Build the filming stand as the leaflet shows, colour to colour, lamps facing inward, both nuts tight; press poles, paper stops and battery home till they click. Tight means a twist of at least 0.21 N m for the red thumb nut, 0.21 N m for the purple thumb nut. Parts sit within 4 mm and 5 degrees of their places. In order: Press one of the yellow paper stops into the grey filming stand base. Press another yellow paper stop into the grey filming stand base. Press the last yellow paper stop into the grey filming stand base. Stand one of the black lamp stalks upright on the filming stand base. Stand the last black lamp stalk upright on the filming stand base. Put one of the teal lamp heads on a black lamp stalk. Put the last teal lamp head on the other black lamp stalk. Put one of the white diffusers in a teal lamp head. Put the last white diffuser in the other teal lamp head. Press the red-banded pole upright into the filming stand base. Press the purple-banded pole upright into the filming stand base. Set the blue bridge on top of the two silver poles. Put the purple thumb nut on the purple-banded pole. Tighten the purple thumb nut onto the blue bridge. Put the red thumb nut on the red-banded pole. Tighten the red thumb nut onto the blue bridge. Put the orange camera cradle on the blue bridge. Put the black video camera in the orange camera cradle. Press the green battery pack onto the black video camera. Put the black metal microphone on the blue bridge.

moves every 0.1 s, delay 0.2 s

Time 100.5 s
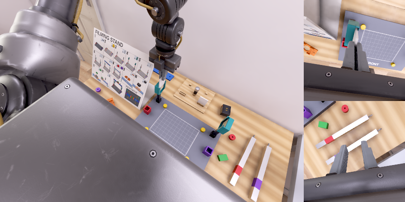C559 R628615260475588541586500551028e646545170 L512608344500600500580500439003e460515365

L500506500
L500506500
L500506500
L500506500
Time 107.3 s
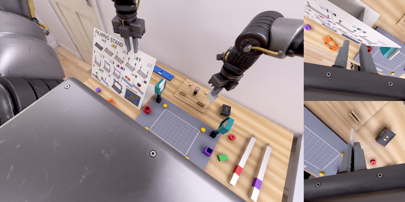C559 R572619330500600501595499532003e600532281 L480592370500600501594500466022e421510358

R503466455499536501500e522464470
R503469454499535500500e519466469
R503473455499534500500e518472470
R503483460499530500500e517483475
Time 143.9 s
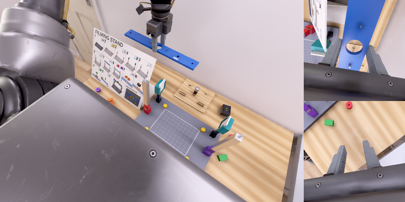C559 R624610252479588543590500544034e642545161 L509594376500600501562499578049e451510363

L516486442e515484491
L516489442e520486491
L516491441e524487490
L516493441e527487488
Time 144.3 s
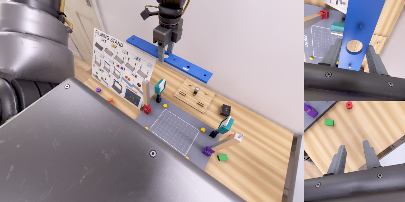C559 R624610252479588543590500544034e642545161 L516587351500600502562499579049e457500358

L516494440498500500500e531487486
L516495440
L516497441
L515499443499499501500
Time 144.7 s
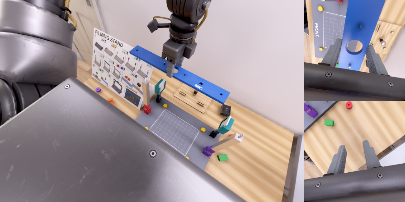C559 R624610252479588543590500544034e642545161 L522584327500600501561499579049e469495352

L513500449
L511501457
L508502468e523496485
L505502480e515497490
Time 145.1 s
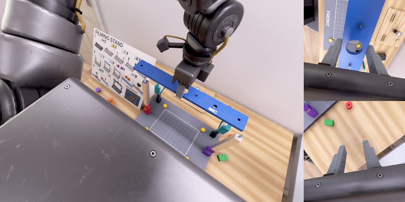C559 R624611252479588543590500544034e642545161 L527584307500600501561499580049e483491345

L502500490e507498495
Le502499499
hold
hold
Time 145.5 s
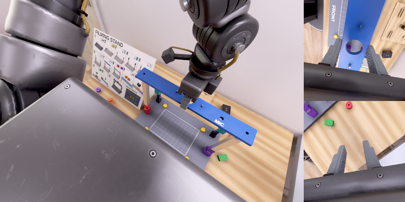C559 R624610252479588543590500544034e642545161 L529585302500600500561500579049e488491342

L500501500
L501503500
L501505500
L501505500
L500505500
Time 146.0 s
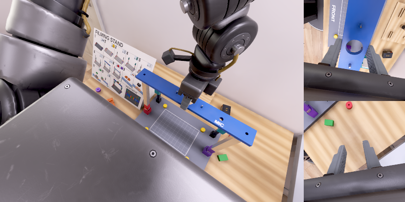C559 R624610252479588543590500544034e642545161 L529586302500600500561500580049e488491342

L500505500
L500505500
L500505500
L499505500
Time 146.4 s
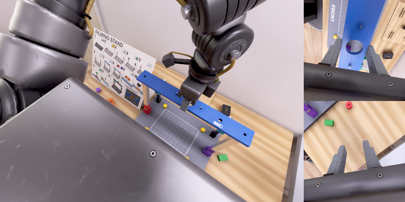C559 R624610252479588543590500544034e642545161 L529589302500600500561500580049e490493343

L499506500
L499506500
L500505500
L500505500
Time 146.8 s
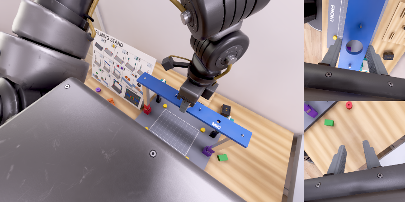C559 R624610252479588543590500544034e642545161 L529591302500600500561500580049e492495344

L500505500
L500504500
hold
hold
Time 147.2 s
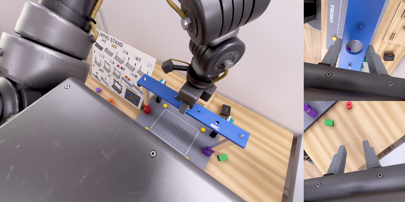C559 R624610252479588543590500544034e642545161 L529593302500600500561500580049e493496344

L500501500500500500515
L500499500
L500493500
L499484500
L497473502499500498500e478481497
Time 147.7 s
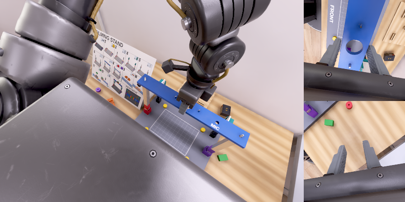C559 R624611252479588543590500544034e642545161 L529593302499600500561500580061e493496344

L495464506498500497500
L490456511495499495500
L486453517493498493477
L479457524492496490500
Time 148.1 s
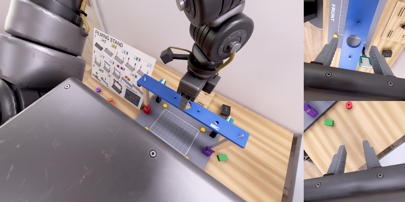C559 R624611252479588543590500544034e642545161 L528583303502600499561500580064e484490344

L473465530491494489500
L468479535492493488500e415520518
L465492538494491489500
L464507538497491492500
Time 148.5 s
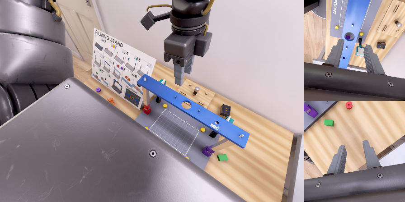C559 R624611252479588543590500544034e642545161 L519565314517598487555501583041e446492352

L464518538499490495500
L465527535500491497500
L466532533501491498500
L466535531502492500500
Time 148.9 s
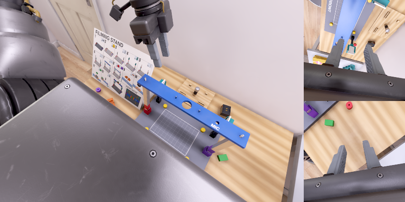C559 R624611252479588543590500544034e642545161 L507567327529595486546500589041e426502356

L466537530502492501500e467531496
L466538528502493503500
L465538527502494503500
L464539525502494504500
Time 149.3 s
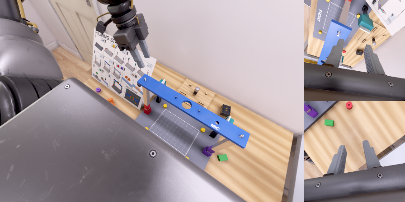C559 R624610252479588543590500544034e642545161 L491583341531594491534498594041e407520355

L462540524502494504500
L461539523502495505500
L461538521502495505500
L461537519502495506500
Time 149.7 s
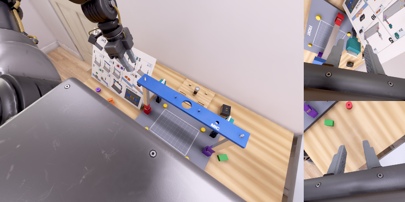C559 R624610252479588543590500544034e642545161 L478597351528596495527498596041e398530353

L459538518502496506500
L457537517502496506500
L455537515501496506500
L456536513501497506500
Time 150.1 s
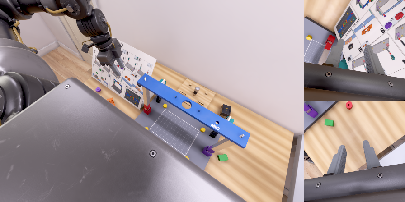C559 R624610252479588543590500544034e642545161 L460614360520598498521497598041e386543346

L456537512501497507500
L456537510501497507500
L455537508500497506500
L456537506500498506500
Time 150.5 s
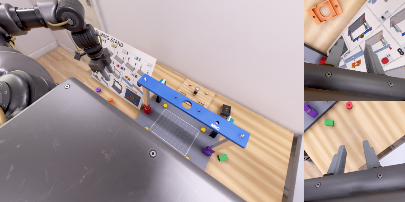C559 R624610252479588543590500544034e642545161 L444627364513599500517498598041e381548341

L458536504500498506500
L465533503501498505500
L472528502501499504500
L481521501
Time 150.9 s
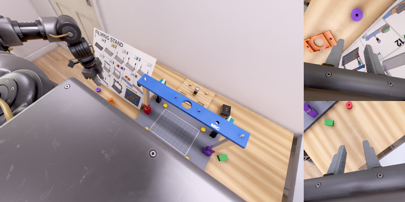C559 R624610252479588543590500544034e642545161 L426643367504600499514500599041e377552336

L488513501500499501500
L494506500500499501500
hold
L501500500
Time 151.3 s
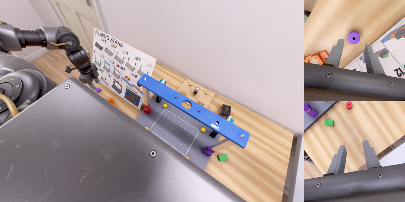C559 R624610252479588543590500544034e642545161 L417652368501600500513500599041e376553335

hold
hold
L501506500
L501512499
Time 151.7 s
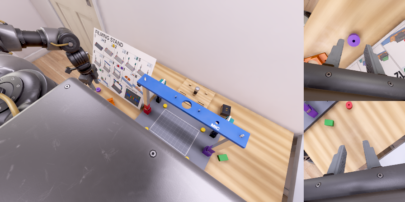C559 R624610252479588543590500544034e642545161 L417652368500600500513500599041e376553335

L501518499
L501521500
L501518501
L500513500500500500460
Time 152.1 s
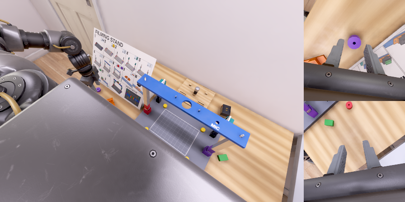C559 R624610252479588543590500544034e642545161 L417657367500600500513500599041e378553337

hold
hold
hold
hold
